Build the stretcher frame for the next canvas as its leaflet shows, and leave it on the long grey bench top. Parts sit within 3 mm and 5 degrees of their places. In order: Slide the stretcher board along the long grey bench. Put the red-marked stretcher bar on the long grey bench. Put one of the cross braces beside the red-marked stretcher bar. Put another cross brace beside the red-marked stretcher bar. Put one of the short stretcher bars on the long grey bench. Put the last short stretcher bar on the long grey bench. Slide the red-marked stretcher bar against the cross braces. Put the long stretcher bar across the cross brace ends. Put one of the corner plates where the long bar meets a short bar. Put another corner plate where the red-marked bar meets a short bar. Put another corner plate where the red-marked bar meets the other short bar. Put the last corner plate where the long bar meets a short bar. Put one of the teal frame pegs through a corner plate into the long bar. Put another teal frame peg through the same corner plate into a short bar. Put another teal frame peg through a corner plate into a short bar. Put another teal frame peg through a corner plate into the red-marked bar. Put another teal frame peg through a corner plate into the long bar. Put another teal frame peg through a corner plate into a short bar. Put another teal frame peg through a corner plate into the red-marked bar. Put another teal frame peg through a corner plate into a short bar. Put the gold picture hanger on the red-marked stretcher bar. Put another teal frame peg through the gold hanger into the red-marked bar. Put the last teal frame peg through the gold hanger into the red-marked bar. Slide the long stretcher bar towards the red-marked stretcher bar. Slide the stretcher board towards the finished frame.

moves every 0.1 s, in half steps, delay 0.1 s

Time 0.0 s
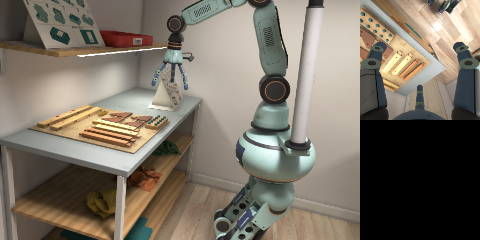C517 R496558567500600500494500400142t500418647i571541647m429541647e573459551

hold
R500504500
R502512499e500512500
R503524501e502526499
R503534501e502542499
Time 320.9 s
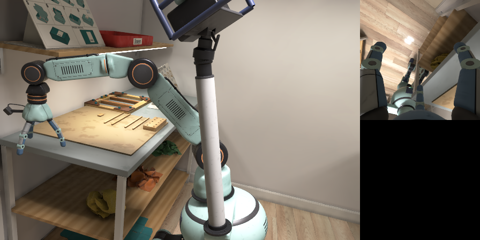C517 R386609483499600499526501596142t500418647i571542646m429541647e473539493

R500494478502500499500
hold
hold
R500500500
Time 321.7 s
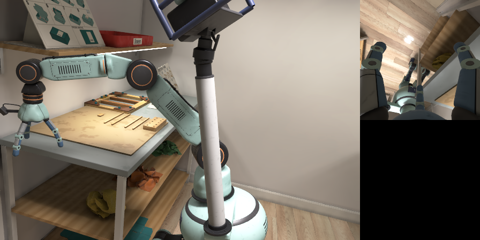C517 R386607478500600500526500596142t500418647i571542646m429541647e472540490

hold
hold
hold
hold
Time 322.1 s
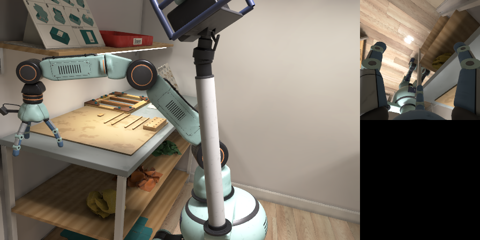C517 R386607478500600500526500596142t500418647i571542646m429541647e472540490

done
